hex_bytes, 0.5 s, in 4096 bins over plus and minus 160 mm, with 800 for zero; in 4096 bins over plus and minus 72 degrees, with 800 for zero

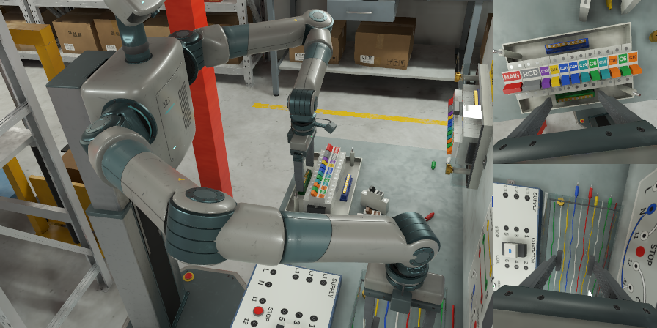R 212 843 535, 0 100 0, 94 0 -35, 89. L 94 936 1151, 1 100 0, -34 0 -94, 114. Base. Camera 977, -6 61 79, 100 9 0

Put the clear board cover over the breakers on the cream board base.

D4156E7B08008008006AAA7E59D5298017F580144A800800800
